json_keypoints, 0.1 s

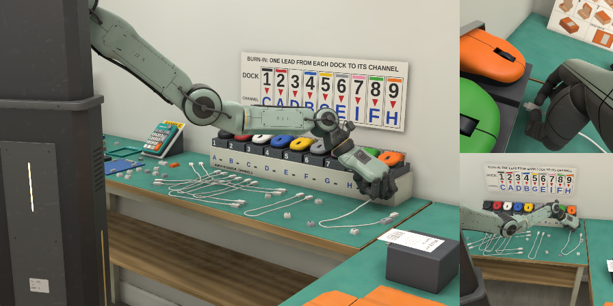R 331 -746 26, 26 -19 -95, -56 -83 1, 1, tips 23 42 129, 25 69 131, 8 55 75, -14 52 66. Base. Camera -1299 -671 552, 95 20 -24, 21 -98 0
{"arm": {"points": [300.2, -723.5, 139.5, 337.4, -737.4, 25.8, 325.4, -754.9, 26.0], "thumb": [23.4, 41.7, 128.8], "index": [24.7, 69.4, 130.9], "middle": [8.2, 54.7, 74.6], "ring": [-13.6, 52.3, 66.5]}, "base": [0.0, 0.0, 0.000]}

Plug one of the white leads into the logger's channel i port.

{"arm": {"points": [300.5, -723.9, 139.7, 337.4, -738.3, 25.9, 326.1, -754.8, 26.1], "thumb": [24.4, 51.1, 124.3], "index": [26.3, 59.8, 125.3], "middle": [8.2, 54.4, 74.6], "ring": [-13.6, 52.8, 66.0]}, "base": [-0.1, 0.0, 0.000]}
